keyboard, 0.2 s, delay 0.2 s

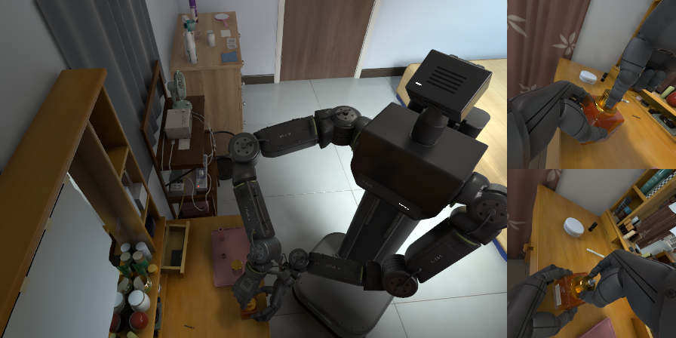R -21 965 311, 0 100 2, -62 1 -79, 13, tips 13 21 104, 14 56 105, 5 37 53, -8 35 47, -18 35 43. L -5 1010 315, -91 41 -12, -13 1 99, 52, tips 13 -10 105, 18 -75 107, 4 -74 106, -10 -75 103, -23 -72 92. Base. Camera 1805, 0 75 66, 100 0 0

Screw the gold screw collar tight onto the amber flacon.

R> x13 L> x15
